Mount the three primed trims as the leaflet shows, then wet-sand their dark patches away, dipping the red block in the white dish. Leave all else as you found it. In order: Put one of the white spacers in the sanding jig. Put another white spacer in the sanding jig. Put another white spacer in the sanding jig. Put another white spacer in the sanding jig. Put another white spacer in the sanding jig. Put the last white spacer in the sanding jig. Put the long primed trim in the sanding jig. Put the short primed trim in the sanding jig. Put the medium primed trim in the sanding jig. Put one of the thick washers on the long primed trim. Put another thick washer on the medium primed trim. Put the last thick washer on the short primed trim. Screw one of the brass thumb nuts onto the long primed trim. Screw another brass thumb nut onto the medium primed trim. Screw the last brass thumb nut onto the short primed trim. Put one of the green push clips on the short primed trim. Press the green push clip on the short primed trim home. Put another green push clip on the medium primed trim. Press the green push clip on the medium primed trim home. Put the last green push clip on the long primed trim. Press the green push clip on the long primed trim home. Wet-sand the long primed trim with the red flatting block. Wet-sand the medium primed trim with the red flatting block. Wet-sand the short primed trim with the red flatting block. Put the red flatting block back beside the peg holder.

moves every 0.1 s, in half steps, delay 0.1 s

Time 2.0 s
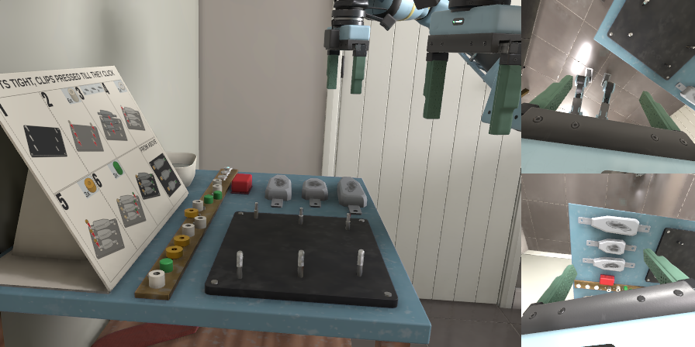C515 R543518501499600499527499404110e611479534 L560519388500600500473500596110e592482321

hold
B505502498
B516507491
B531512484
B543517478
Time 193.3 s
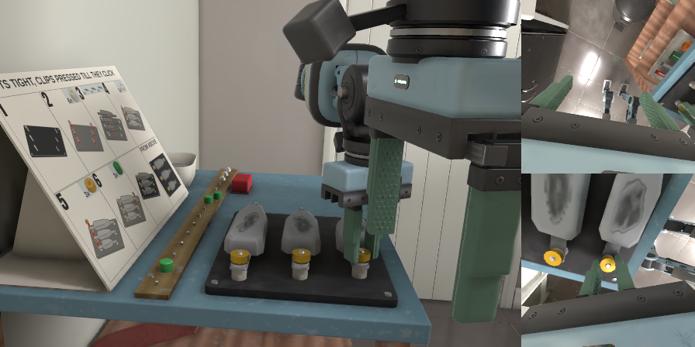C515 R534565394500600500593500536022e528511471 L526533319500600500484500599110e575499264

R500500500501610502500e501484497
R500500500500610500500
R500500500500608500500
R500500500500608500500e503486501
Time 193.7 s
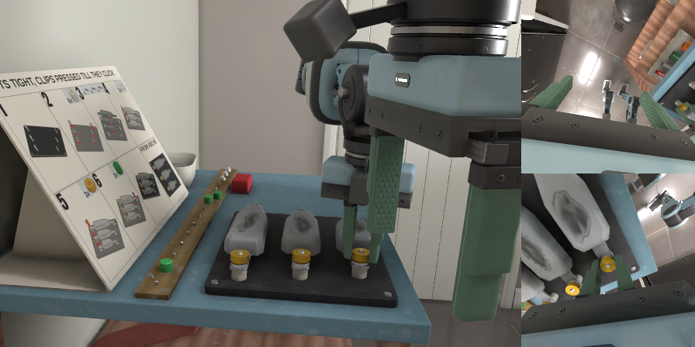C515 R534565394499600500585500447022e529508471 L526532319500600500484500599110e575499264

R500500500500608500500
R500500500500608500500
R498500501500610500500e504482495
R498500501500610500500
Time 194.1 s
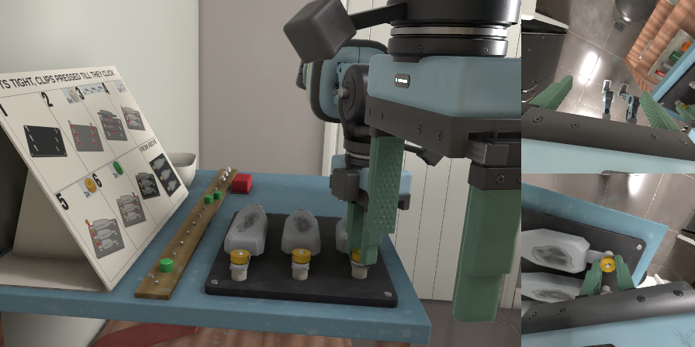C515 R534565394499600500530500405022e529506471 L526532319500600500484500599110e575499264

R500500500500612500500
R500500500500612500500e503486498
R500500500501608502500
R500500500500588500500
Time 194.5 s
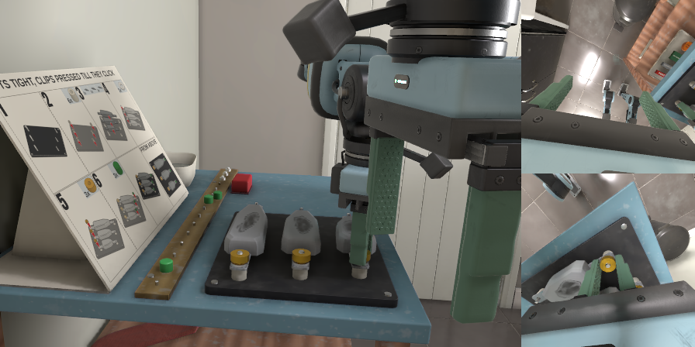C515 R534565394499600500451500413024e530503471 L526533319500600500484500599110e575499264

R500500500500562500500e503488501
R498500501500536500500
hold
hold
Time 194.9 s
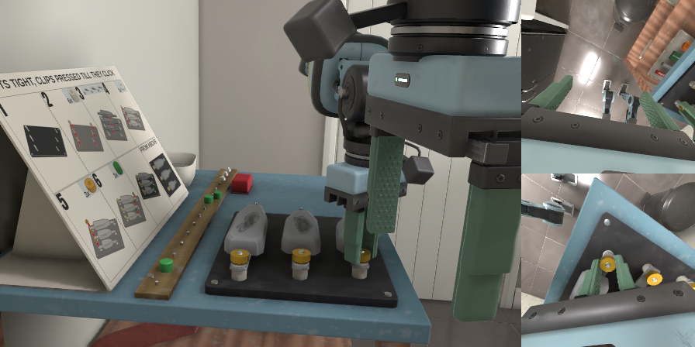C515 R534565394499600500422500437023e530500470 L526532319500600500484500599110e575499264

hold
R500500500500502500511
hold
hold
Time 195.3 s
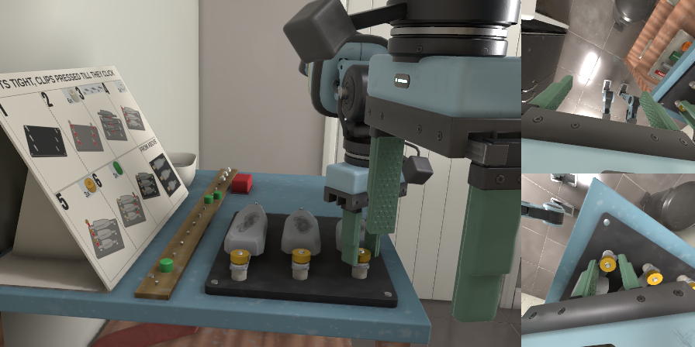C515 R534565394499600500421500438034e530500470 L526532319500600500484500599110e575499264

hold
R497488499500498500500
R494468499500494500500
R474464501500474500500e499508506
R441474502500444500500e490542507
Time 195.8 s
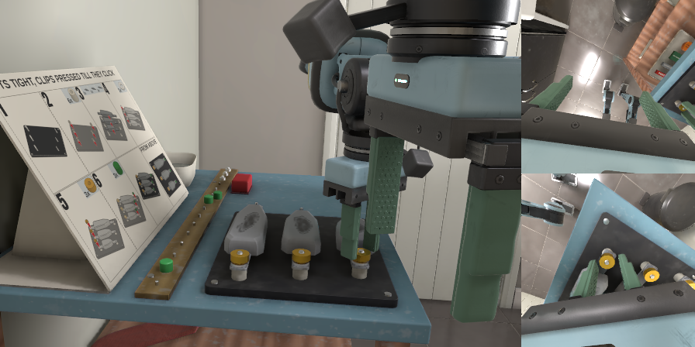C515 R534562394499600500423500436034e531499470 L526532319500600500484500599110e575499264

R417488503500422500494e488548501
R415496502500414500500e489540495
R419498502500412500500e492528488
R422500502501412502500e494518487
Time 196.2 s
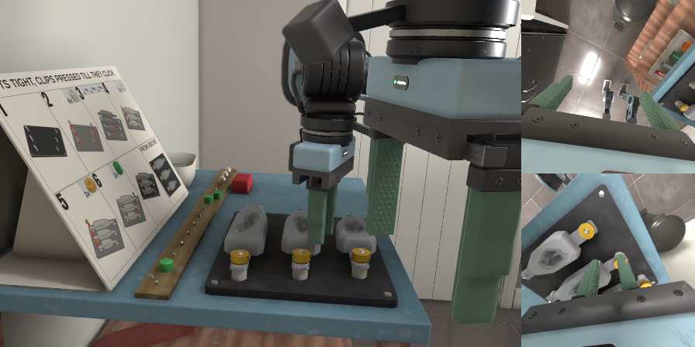C515 R518558394500600500465500406028e529508471 L526533319500600500484500599110e575499264

R425502503501412502500e494510485
R426500502500412500500e494510480
R425498500500412500500e493510476
R425500500499412503500e493506471
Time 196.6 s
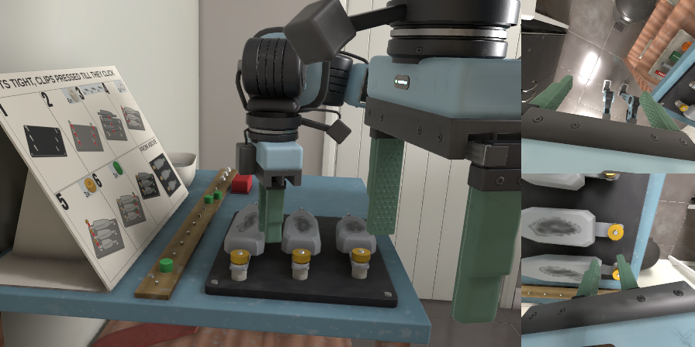C515 R499558395500600500538500407028e527512466 L526532319500600500484500599110e575499264

R426502502499414503500e493504468
R426500502500416500500
R425502503500418500500
R423510501501422502500
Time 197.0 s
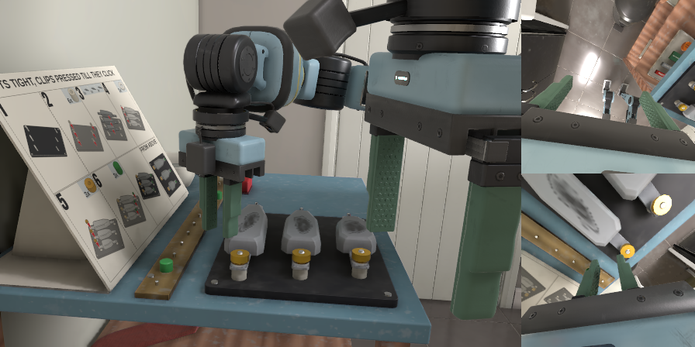C515 R485557395500600499581500442028e526512460 L526532319500600500484500599110e575498264

R425510500499430503500
R447518500498452501500
R469524501501474502500
R488516501501490502500
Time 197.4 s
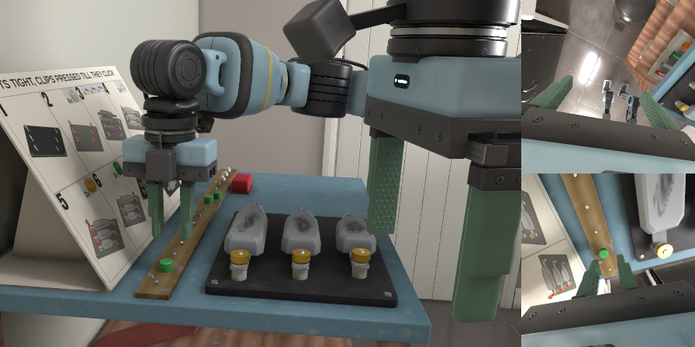C515 R470560395501600499599499487028e525515450 L526532319500600500484500599110e575498264

R497504499
hold
hold
R500518500
